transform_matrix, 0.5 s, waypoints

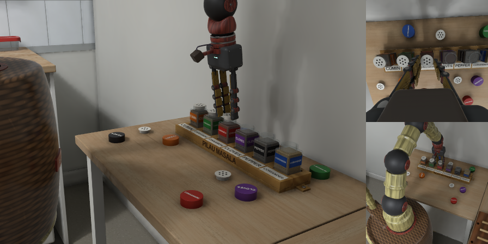R 617 245 115, 13 5 -99, 36 -93 0, 37. Base. Camera 325 -761 416, 16 94 -31, 99 -16 1
matrix: 0.922 0.363 0.134 0.617 0.359 -0.932 0.052 0.245 0.144 0.000 -0.990 0.115; gripper: 0.037
base: 0.000 0.000 0.000

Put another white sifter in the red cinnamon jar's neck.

matrix: 0.922 0.363 0.135 0.617 0.359 -0.932 0.052 0.246 0.144 0.000 -0.990 0.111; gripper: 0.049
